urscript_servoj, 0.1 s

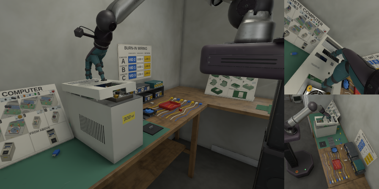R joints 1 52 41 96 91 -44 -86, 573 229 318, -7 -3 -100, 100 -5 -7, 96, tips 15 -12 123, 24 105 124, 7 106 125, -10 40 66, -21 39 60. Torso joints 893. Base. Camera -26 614 422, 63 -73 -26, -76 -65 0
servoj([0.0113, 0.9102, 0.7185, 1.6725, 1.5857, -0.7624, -1.5006])
rq_move(0)
set_thumb([0.015, -0.012, 0.123])
set_index([0.024, 0.105, 0.124])
set_middle([0.007, 0.106, 0.125])
set_ring([-0.010, 0.040, 0.066])
set_little([-0.021, 0.039, 0.060])
set_torso([0.893])
set_base([0.000, 0.000, 0.0000])

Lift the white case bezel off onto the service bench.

servoj([0.0038, 0.9248, 0.7002, 1.6815, 1.5393, -0.7444, -1.4404])
set_thumb([0.015, -0.013, 0.123])
set_index([0.024, 0.106, 0.124])
